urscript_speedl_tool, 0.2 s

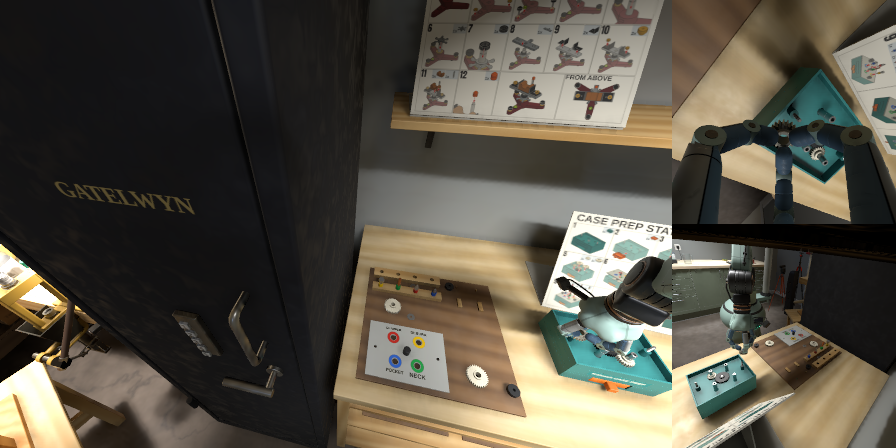R 572 575 282, 20 96 18, 98 -21 1, 13, tips 0 -15 133, 13 7 133, -12 7 132. Base. Camera 1567, 0 65 76, 100 0 0

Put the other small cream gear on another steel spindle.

speedl(in_tool([-0.062, 0.139, 0.018, -0.07, 0.06, -0.21]), a=5)
rq_move(255)
set_thumb([0.000, 0.000, 0.000])
set_index([0.000, 0.000, 0.000])
set_middle([0.000, 0.000, 0.000])
set_base([0.000, 0.000, 0.00])
